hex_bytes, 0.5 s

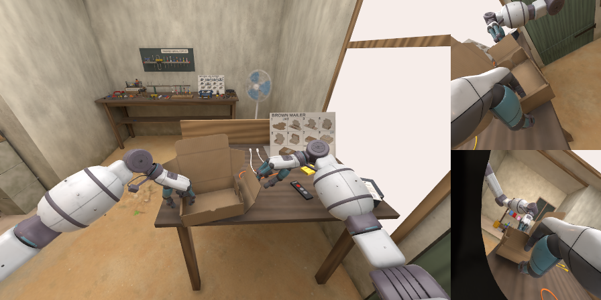R 158 477 515, -54 84 -6, -84 -54 -8, 16, tips 21 32 153, 23 84 155, 9 54 93. L -182 542 462, 1 100 1, -98 1 -19, 30, tips 21 -23 153, 22 -94 154, 8 -54 92. Base. Head 0 31. Camera 1413, 0 52 85, 100 0 0

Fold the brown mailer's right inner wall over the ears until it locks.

7BCA5B8EBA58859733DCC8008008008008008008008008008008008007EC7FA804BE3800800800800800800800800800800800800800800
